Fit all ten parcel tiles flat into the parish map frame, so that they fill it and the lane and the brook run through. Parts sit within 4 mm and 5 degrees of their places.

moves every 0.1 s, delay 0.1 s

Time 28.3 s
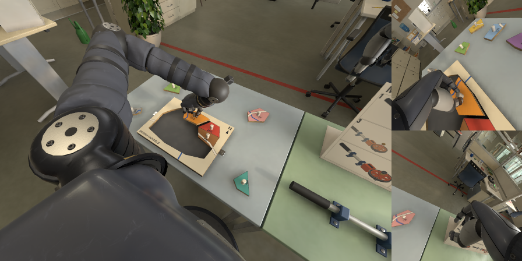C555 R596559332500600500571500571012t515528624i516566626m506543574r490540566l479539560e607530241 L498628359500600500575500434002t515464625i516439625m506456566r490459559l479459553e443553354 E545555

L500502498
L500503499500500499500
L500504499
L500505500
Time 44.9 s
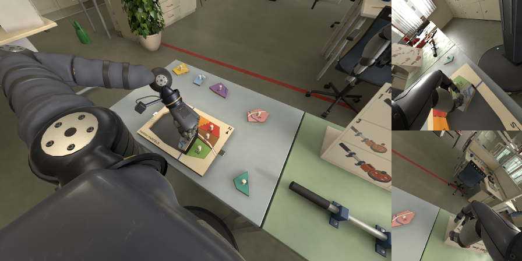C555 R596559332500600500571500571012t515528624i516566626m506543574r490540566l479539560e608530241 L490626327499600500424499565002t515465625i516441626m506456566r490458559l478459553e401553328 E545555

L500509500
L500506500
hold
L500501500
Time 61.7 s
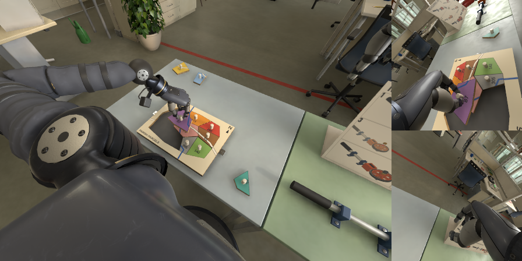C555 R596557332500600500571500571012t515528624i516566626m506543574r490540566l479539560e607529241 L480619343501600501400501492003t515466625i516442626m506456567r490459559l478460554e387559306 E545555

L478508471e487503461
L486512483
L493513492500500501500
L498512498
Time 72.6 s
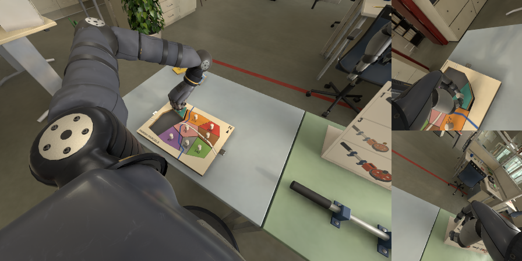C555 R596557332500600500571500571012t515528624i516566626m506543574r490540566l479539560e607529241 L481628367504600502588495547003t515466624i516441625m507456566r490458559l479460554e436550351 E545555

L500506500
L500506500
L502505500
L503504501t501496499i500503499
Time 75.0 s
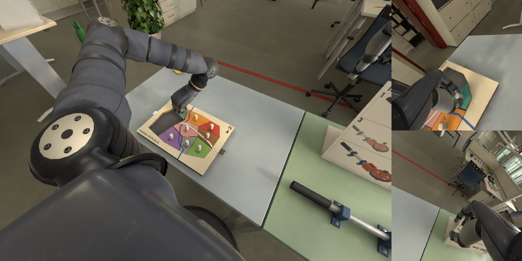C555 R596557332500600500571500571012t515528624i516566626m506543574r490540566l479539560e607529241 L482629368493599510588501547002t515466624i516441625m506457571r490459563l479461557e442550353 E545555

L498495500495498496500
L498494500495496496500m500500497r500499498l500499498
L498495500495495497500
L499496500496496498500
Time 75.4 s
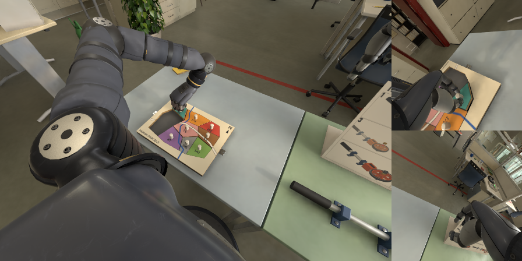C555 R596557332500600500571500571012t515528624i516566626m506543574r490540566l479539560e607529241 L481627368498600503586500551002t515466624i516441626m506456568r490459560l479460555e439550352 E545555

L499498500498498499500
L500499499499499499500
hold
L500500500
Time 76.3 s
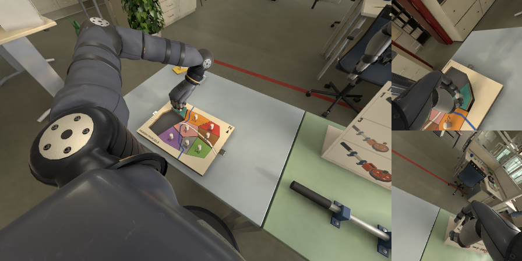C555 R596557332500600500571500571012t515528624i516566626m506543574r490540566l479539560e607529241 L481627368499600501586500552002t515466624i516441626m506456567r490459560l479460554e438550352 E545555

L499503500
L500504500
L500505500
L500506500
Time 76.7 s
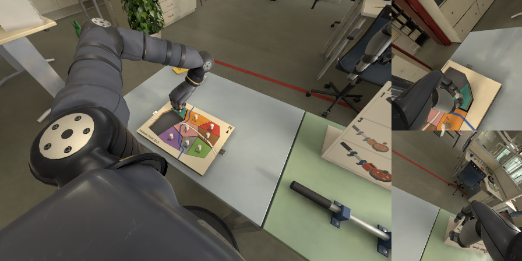C555 R596557332500600500571500571012t515528624i516566626m506543574r490540566l479539560e607529241 L481629368499600501586501551002t515466624i516441626m506456567r490459560l479460554e439550352 E545555

L501506500
L502504501
L503503501t500495499i501505499m500500499r500500499l500500499
L503501501t500498500i500502500l500500499
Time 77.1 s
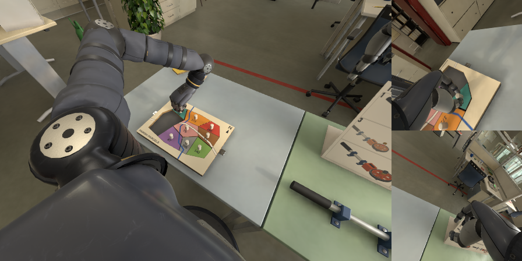C555 R596557332500600500571500571012t515528624i516566626m506543574r490540566l479539560e607529241 L482631368499600501586501551002t515466624i516441626m506456567r490459560l479460554e440551353 E545555

L501499500t500501500i500499500m500500501r500500501l500500501
Lt500502500i500498500m500500501r500500501l500500501
Lt500503499i499497499
Lt500504500i499496500
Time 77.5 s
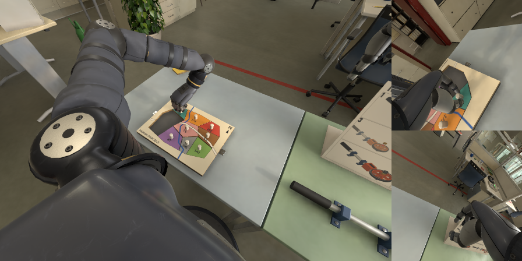C555 R596557332500600500571500571012t515528624i516566626m506543574r490540566l479539560e607529241 L482631368499600501586501551005t515468624i516439626m506456568r491459560l478460555e440551353 E545555

Lt500505500i499495500m500500502r500500502l500500502
Lm500501503r500501503
Lm500501504r500501504
L500499500m500501503l500500502
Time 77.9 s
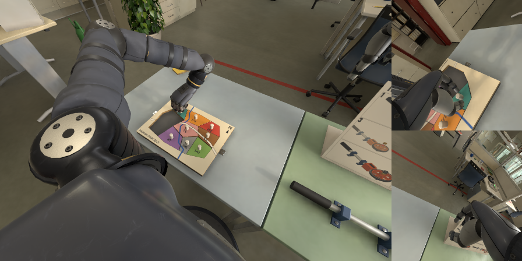C555 R596557332500600500571500571012t515528624i516566626m506543574r490540566l479539560e607529241 L482631368499600501586501551012t515472624i515435626m506457571r491460563l478460557e440551353 E545555

L500496500m500500502
L500491500m500500502r499500502l501501503e499493499
L500485501500499501500m500499502
L501482502500496500500l500501501
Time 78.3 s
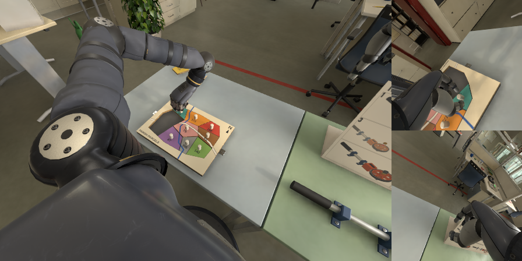C555 R596557332500600500571500571012t515528624i516566626m506543574r490540566l479539560e607529241 L482627369498600501586501551012t515473624i515434626m506457573r490460566l479461559e440549353 E545555

L502485505500489500500
L503490509501481500500
L505495513501472500500l501500500
L506499517500465499500
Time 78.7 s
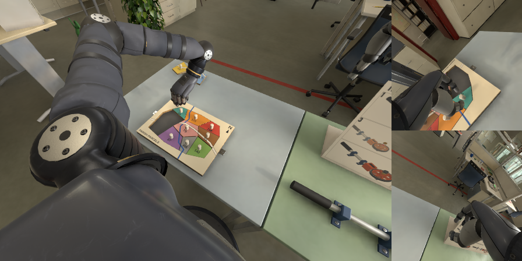C555 R596557332500600500571500571012t515528624i516566626m506543574r490540566l479539560e607529241 L483622372498600502569500572012t515473624i515434626m506457574r490460566l478461559e440548353 E545555

L507500519500461499500
L507500520501459499500e504502501
L507500520501458499500e502502501
L507500520501458499500e499503500
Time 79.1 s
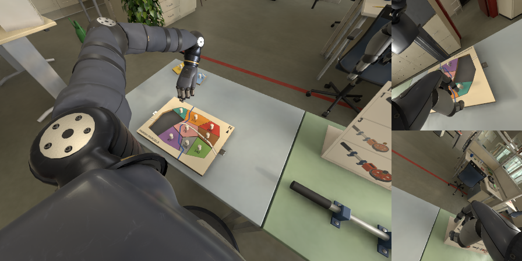C555 R596558332500600500571500571012t515528624i516566626m506543574r490540566l479539560e607529241 L486623381498600501516499599012t515473624i515434626m506457574r490460566l479461560e442550353 E545555

L506500520501459499500e495504499
L506499520501459499500e491503498
L507499520501458499500e488503497
L507500520501458499500e486503496
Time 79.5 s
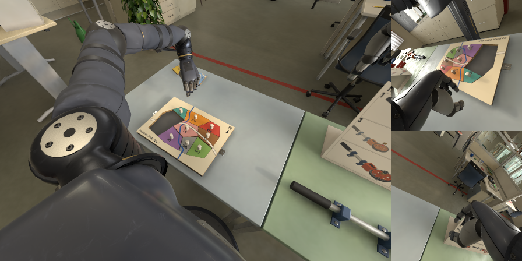C555 R596557332500600500571500571012t515528624i516566626m506543574r490540566l479539560e607529241 L489622390498600501455499589012t515473624i515434626m506457574r490460566l479461560e439552353 E545555

L506500520501458499500e481500494
L506500520501458499500
L507500520501458499500
L507500519501459499500
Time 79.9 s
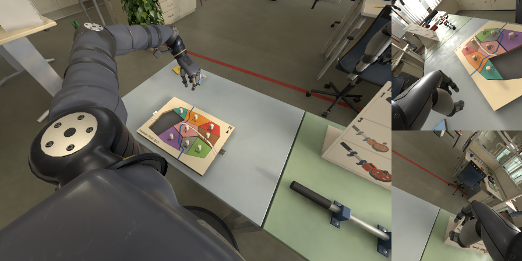C555 R596557332500600500571500571012t515528624i516566626m506543574r490540566l479539560e607529241 L492623399498600500411499546012t515473624i515434626m506457574r490460566l479461560e432552350 E545555

L507499519501459499500
Re500500500 L507499520502458499500e483495492
L507500520502458500500e486493492
L507499519501459500500e491494495
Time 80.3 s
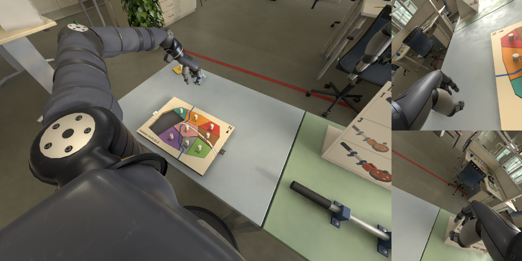C555 R596557332500600500571500571012t515528624i516566626m506543574r490540566l479539560e607529241 L495623407499600500401499485012t515473624i515434626m506457574r490460566l479461560e426551347 E545555

L507500517501462499500e496494497
L507500516502465499500
L507499515501467500500
L507499515501468500500
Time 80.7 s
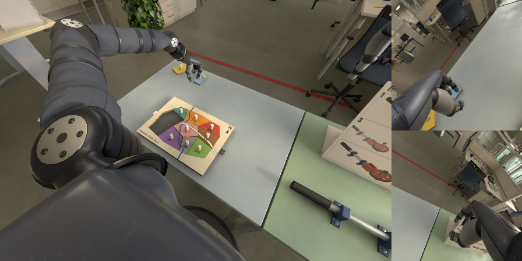C555 R596558332500600500571500571012t515528624i516566626m506543574r490540566l479539560e607529241 L497622415500600500423499436012t515473624i515434626m506457574r490460566l479461560e426548347 E545555

L507500515501467500500e510501505
L507500516501465500500e514507507
L506500518501461500500e521504509
L508499520501459500500
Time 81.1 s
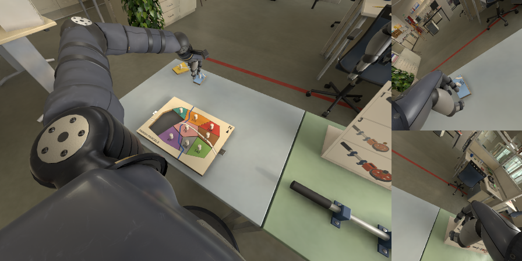C555 R596557332500600500571500571012t515528624i516566626m506543574r490540566l479539560e607529241 L500622422500600500466500406013t515473624i515434626m506457574r490460566l479461560e432548350 E545555

L508499520500458501500
L508500519500459501500
L507500518501461501500
L506501515501467501500
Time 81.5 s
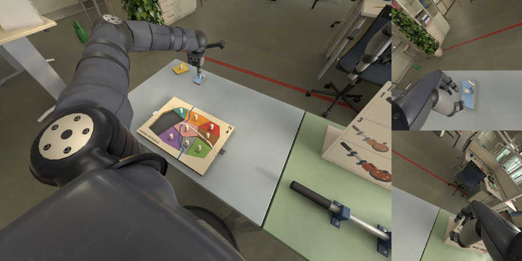C555 R596558332500600500571500571012t515528624i516566626m506543574r490540566l479539560e607529241 L503622431500600500525500403012t515473624i515434626m506457574r490460566l479461560e450549355 E545555

L505502511500474501500e541504503
L503504506500484501500
L501504503500492500500
L500505501500497500500
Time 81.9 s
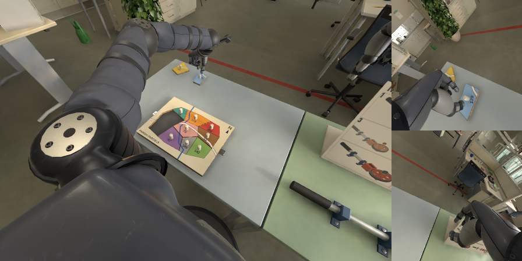C555 R596558332500600500571500571012t515528624i516566626m506543574r490540566l479539560e607529241 L504624434500600500549500413012t515473624i515434626m506457574r490460566l479461560e462552356 E545555

L500504500
L500502500
L500501500
L500501500
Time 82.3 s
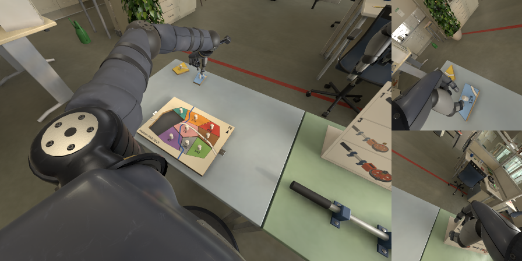C555 R596558332500600500571500571012t515528624i516566626m506543574r490540566l479539560e607529241 L504625434500600500550500413012t515473624i515434626m506457574r490460566l479461560e463552356 E545555

hold
hold
L500506500
L500513500t500495500i500506500
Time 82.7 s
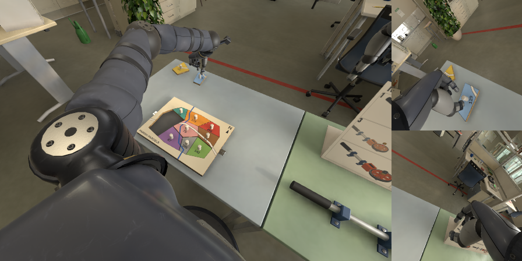C555 R596558332500600500571500571012t515528624i516566626m506543574r490540566l479539560e607529241 L504626434500600500550500413012t515473624i515434626m506457574r490460566l479461560e464553356 E545555

L500517500i501507500
L500516500t500495500i501507500
L500510500t500495500i501507500
L500504500t500495500i501507500
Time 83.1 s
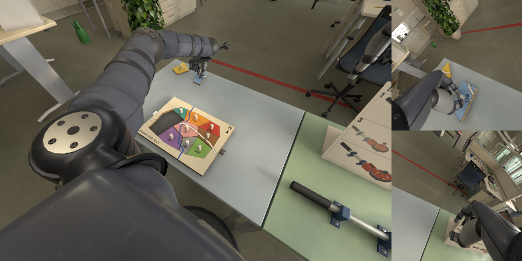C555 R596558332500600500571500571012t515528624i516566626m506543574r490540566l479539560e607529241 L504633434500600500550500413004t515468625i516441626m506456574r490460566l479461560e465556356 E545555

Lt500498499i500504498
Lt501494498i501507497m500500498r500500498l500500498
Lm500500497r500500497
Lt501491498i501508498m500500497l500500497
